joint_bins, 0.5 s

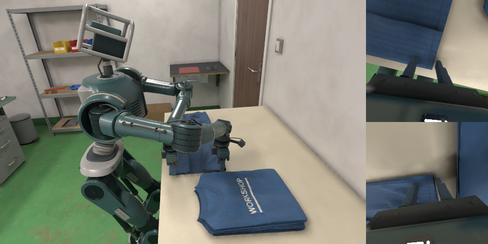R joints 89 30 -109 90 -88 65 -121, 486 -114 824, 1 10 -99, -1 -99 -10, 45. L joints 84 -13 -106 95 -96 82 -72, 270 -117 825, 2 11 -99, -2 -99 -11, 45. Torso joints 370. Base. Camera 307 -945 1467, 2 90 -44, 100 -5 -6

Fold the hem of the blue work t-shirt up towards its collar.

124 127 127 125 126 125 127 104 125 127 124 125 125 125 127 104 128 128 128 128
